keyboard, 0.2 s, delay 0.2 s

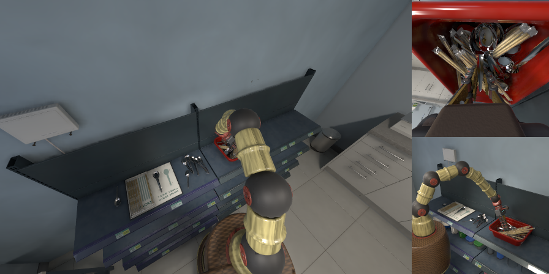R 232 870 677, 50 85 17, -53 15 83, 13. Base. Camera 957, 0 75 66, 100 0 0

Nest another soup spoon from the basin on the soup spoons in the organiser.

> d15 r18 w7 k1 j2 x5
